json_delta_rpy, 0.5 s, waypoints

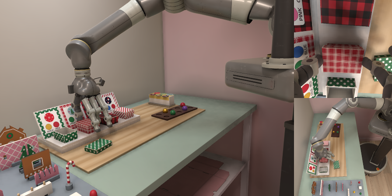R 425 602 76, 1 2 -100, -85 -52 -1, 76, tips 0 -52 176, 30 97 175, 0 48 178, -30 101 174. Base. Camera -497 637 371, 93 -29 -24, -31 -95 -5

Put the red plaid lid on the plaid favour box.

{"arm": {"position": {"x": -0.1, "y": 0.1, "z": -2.8}, "rotation": {"roll": 0.1, "pitch": -0.1, "yaw": 0.0}, "grip": 0.40, "thumb": {"thumb_x": 0.0, "thumb_y": 2.4, "thumb_z": 0.0}, "index": {"index_x": 0.0, "index_y": -0.4, "index_z": 0.2}, "middle": {"middle_x": 0.0, "middle_y": -3.2, "middle_z": -0.3}, "ring": {"ring_x": 0.0, "ring_y": -0.4, "ring_z": 0.2}}}
